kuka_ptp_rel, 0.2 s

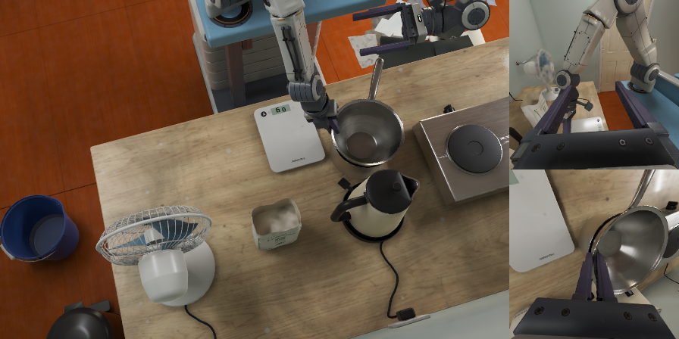R joints -14 31 117 49 27 -10, 686 -1 148, 14 38 -91, 31 86 40, 6. L joints 18 17 117 64 103 46, 586 60 427, -16 -97 -15, -98 15 9, 80. Torso joints 817. Camera 1165 -350 1365, -33 8 -94, 28 96 -1

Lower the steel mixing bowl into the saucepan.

R: PTP_REL {A1 -0.42, A2 0.06, A3 -0.18, A4 -1.50, A5 -0.38, A6 1.60}
R: GRIP(24.1)
